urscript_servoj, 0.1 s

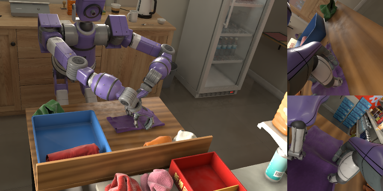R joints 113 -11 -94 35 117 -56 -54, 578 192 16, 0 2 -100, 1 100 2, 34, tips 14 20 124, 21 70 125, 4 68 125, -13 66 122. L joints 83 69 -62 116 93 -51 -53, 465 189 16, 25 0 -97, -9 100 -3, 34, tips 14 -22 125, 21 -73 126, 4 -67 125, -12 -65 122. Torso joints 340. Base. Camera 1634 -404 927, -75 41 -52, 39 91 16
servoj([1.9751, -0.1970, -1.6405, 0.6121, 2.0399, -0.9700, -0.9436]) # right
rq_move(165) # right
set_thumb([0.014, 0.020, 0.124]) # right
set_index([0.021, 0.070, 0.125]) # right
set_middle([0.004, 0.068, 0.125]) # right
set_ring([-0.013, 0.066, 0.122]) # right
servoj([1.4475, 1.2003, -1.0843, 2.0187, 1.6282, -0.8821, -0.9203]) # left
rq_move(166) # left
set_thumb([0.014, -0.022, 0.125]) # left
set_index([0.021, -0.073, 0.126]) # left
set_middle([0.004, -0.067, 0.125]) # left
set_ring([-0.012, -0.065, 0.122]) # left
set_torso([0.340])
set_base([0.000, 0.000, 0.0000])

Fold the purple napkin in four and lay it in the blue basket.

servoj([1.9701, -0.2008, -1.6381, 0.6017, 2.0419, -0.9702, -0.9524]) # right
rq_move(186) # right
set_thumb([0.015, 0.025, 0.124]) # right
set_index([0.021, 0.067, 0.125]) # right
set_middle([0.004, 0.064, 0.125]) # right
set_ring([-0.013, 0.060, 0.122]) # right
servoj([1.4445, 1.1981, -1.0876, 2.0127, 1.6259, -0.8827, -0.9251]) # left
rq_move(195) # left
set_thumb([0.015, -0.028, 0.125]) # left
set_index([0.021, -0.066, 0.126]) # left
set_middle([0.004, -0.062, 0.125]) # left
set_ring([-0.013, -0.059, 0.122]) # left
set_base([0.000, 0.000, 0.0001])
